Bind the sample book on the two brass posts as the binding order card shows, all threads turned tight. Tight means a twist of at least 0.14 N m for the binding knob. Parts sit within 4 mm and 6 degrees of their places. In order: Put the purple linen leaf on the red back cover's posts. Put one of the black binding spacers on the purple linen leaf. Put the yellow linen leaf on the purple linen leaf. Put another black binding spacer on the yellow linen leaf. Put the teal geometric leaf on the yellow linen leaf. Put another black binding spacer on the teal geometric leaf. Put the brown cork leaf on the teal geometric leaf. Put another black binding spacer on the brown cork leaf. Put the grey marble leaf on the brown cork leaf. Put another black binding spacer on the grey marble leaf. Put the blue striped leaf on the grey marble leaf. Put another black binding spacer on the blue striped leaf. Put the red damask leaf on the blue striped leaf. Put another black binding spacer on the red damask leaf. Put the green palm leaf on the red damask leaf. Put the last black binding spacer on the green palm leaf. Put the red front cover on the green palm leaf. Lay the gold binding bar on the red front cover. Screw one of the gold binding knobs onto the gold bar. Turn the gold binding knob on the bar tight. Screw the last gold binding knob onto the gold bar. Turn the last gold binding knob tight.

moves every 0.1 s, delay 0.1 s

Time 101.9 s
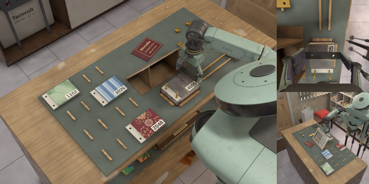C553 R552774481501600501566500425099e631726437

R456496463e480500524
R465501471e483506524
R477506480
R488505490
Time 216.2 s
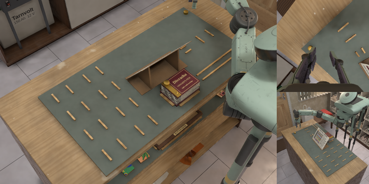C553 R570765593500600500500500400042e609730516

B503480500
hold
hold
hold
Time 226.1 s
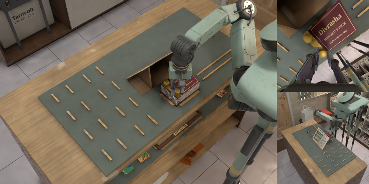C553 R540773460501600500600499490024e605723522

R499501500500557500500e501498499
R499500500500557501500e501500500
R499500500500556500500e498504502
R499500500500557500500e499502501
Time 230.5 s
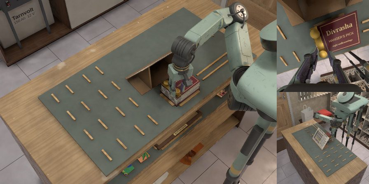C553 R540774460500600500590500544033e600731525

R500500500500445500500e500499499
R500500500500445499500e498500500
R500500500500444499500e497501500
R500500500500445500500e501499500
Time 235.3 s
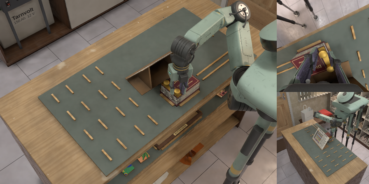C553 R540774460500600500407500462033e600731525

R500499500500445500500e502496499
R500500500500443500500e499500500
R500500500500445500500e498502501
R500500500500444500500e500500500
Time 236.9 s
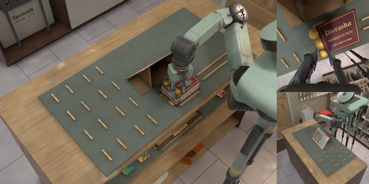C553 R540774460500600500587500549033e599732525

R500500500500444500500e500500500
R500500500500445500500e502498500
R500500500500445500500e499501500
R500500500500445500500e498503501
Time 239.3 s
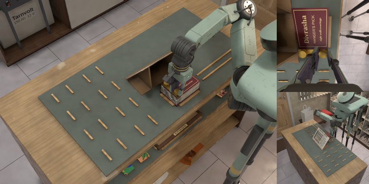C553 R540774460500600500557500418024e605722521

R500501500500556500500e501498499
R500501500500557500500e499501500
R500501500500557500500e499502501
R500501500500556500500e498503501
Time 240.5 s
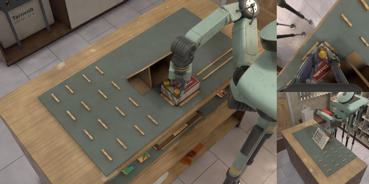C553 R540774460500600500402500521024e607719520

R500501500500522500500
R500501500500508500500
hold
hold
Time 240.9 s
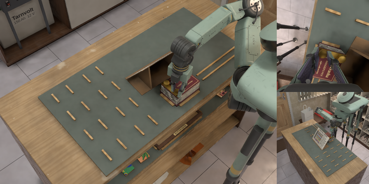C553 R540774460500600500415500553024e609715518

R500501500500486500510
R500501500500472500509e489521511
R500500500500458500500
R500500500500449500500
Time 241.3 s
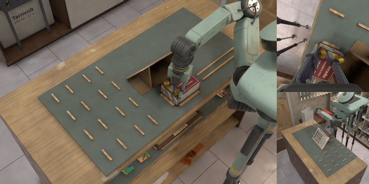C553 R540774460500600500407500538030e607719519

R500500500500444500500e478536514
R500500500500443500500e485524509
R500500500500444500500e494508503
R500500500500444500500e498501500
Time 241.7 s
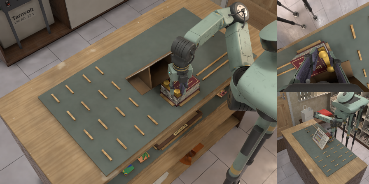C553 R540774460500600499406500465033e600731525

R500500500500444500500e498502500
R500500500500443500500e500500500
R500500500500444500500e501497499
R500500500500445500500e499500500
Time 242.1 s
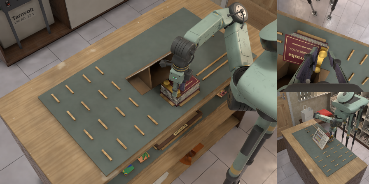C553 R540774460500600500469500405033e600731525

R500500500500445500500e498503501
R500500500500444500500e500500500
R500500500500444500500e501498499
R500500500500444500500e500501501
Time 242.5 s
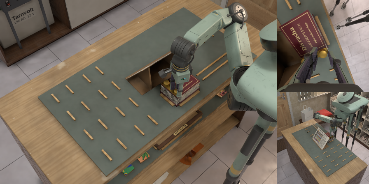C553 R540774460500600500536500407033e599732525

R500500500500444500500e499502501
R500500500500443500500e500500500
R500500500500445500500e501499500
R500500500500444500500e500500500
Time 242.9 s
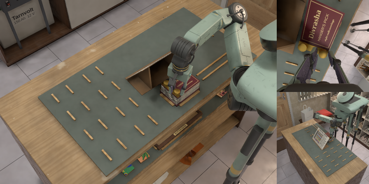C553 R540774460500600500592500460033e599732525

R500500500500444500500e499502501
R500500500500444500500e500500500
R500500500500443500500e501499500
R500500500500444500500e500501500
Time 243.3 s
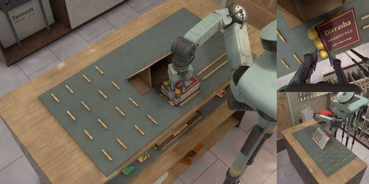C553 R540774460500600500593500537033e599732525

R500500500500444500500e499502500
R500500500500445500500e500500500
R500500500500444500500e501499500
R500500500500445500500e499501500
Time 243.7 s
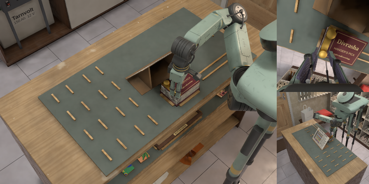C553 R540774460500600500539500592033e599733525

R500500500500454500500e501498499
R500500500500465500479e499501500
R500500500500492500500
R500500500500518500500
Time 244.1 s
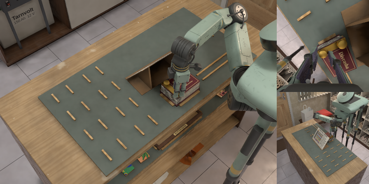C553 R540774460500600500474500597033e599733525

R500500500500540500500e517472490
R501500500500550500500
R500500500500555500500e511480492
R500500500500555499500e501495498
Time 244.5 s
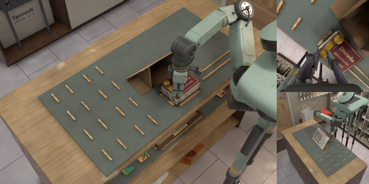C553 R540774460500600500527500596024e605722521

R500500500500556500500e498501500
R500500500500556500500e501498499
R500500500500556500500e502497499
R500500500500555500500e500500500
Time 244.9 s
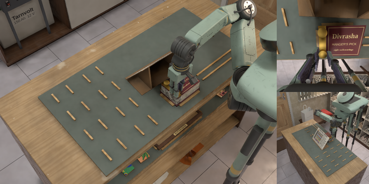C553 R540774460500600500588500548024e605722521

R500500500500555500500e497504501
R500500500500557500500e496504501
R500500500500556500500e500500500
R500500500500556500500e501498499
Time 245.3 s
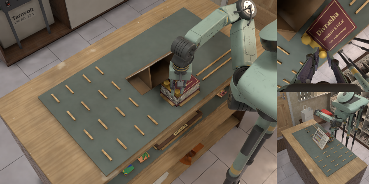C553 R540774460500600500598500481024e605723522

R500500500500557500500e499499499
R500500500500555500500e499500500
R499500500500555500500e500497498
R499500500500556500500e501496498
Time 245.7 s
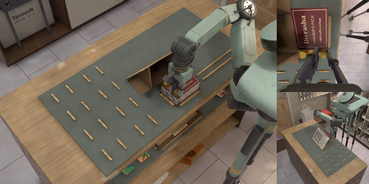C553 R540774460500600500548500412024e605722521

R499500500500556500500e500500500
R499500500500557500500e497505502
R499501500500556500500e497505502
R499501500500557500500e500500500
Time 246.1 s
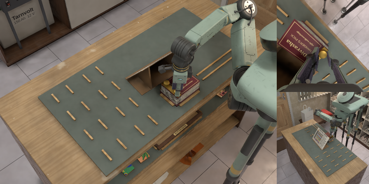C553 R540774460500600500482500402024e605722521

R500501500500555500500e502497499
R500501501500556500500e501500500
R500501501500556500500e500501500
R500501501500556500500e501499499
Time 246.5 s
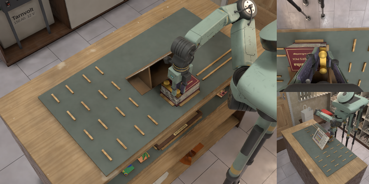C553 R540774460500600500417500444024e605722521

R500501501500557500500e502496497
R500501501500555500500e508486493
R500501501500547500500
R500501501500536500500
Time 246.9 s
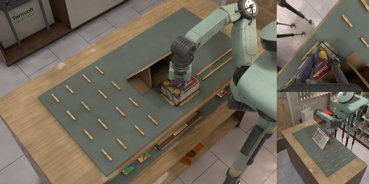C553 R540774460500600499402500519024e607720520

R500501501501521500500
hold
hold
R500501501500500500500
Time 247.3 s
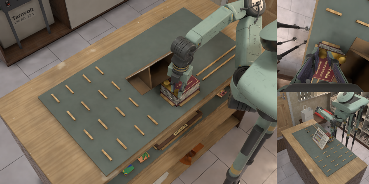C553 R540774460500600500414500551024e610713516

R500501500500498500510
R500501500500487500509e495511506
R500500500500473500500
R500499500500459500500
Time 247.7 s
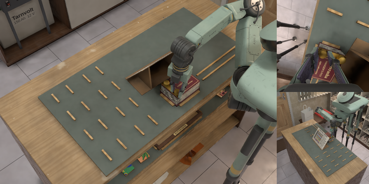C553 R540775460500600500411500546031e609715517

R500499500500450500500e481533516
R500500500500445500500
R500501500500445500500
R500500500501445500500e488518507
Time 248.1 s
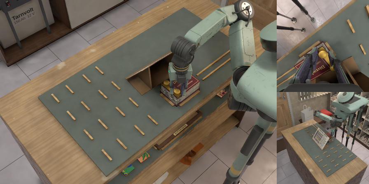C553 R540774460500600499404500472033e601731525

R500500500501445500500e497502501
R500500500500445500500e502496499
R500500500500444500500e500500500
R500500500500445500500e499502501
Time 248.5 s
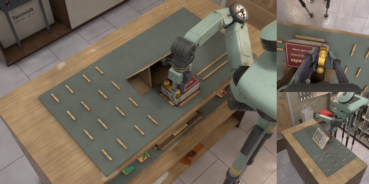C553 R540774460500600500443500418033e600731525

R500500500500445500500e501499500
R500500500500445500500e502497499
R500500500500446500500e500500500
R500500500500445500500e498503501
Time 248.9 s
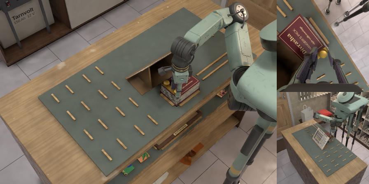C553 R540774460500600500526500403033e600731525

R500500500500444500500e498504501
R500500500500445500500e498504501
R500500500500444500500e498503501
R500500500500445500500e500499500
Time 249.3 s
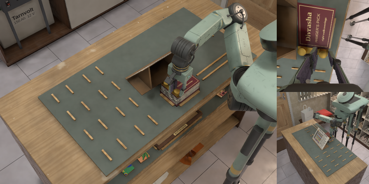C553 R540774460500600500581500442033e599733525

R500500500500445500500e501497499
R500500500500445500500e499500499
R500500500500444500500e499501500
R500500500500444500500e501499500
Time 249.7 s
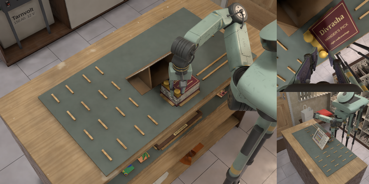C553 R540774460500600500597500524033e599733525

R500499500500444500500e502498500
R500500500500444500500e500500500
R500500500500445500500e499502500
R500500500500445500500e500499499
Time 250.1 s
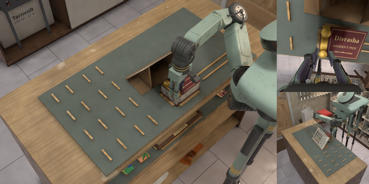C553 R540774460500600500559500581033e599733525

R500500500500446500500e501498499
R500500500500454500500e500499500
R500500500500466500479
R500500500500492500500
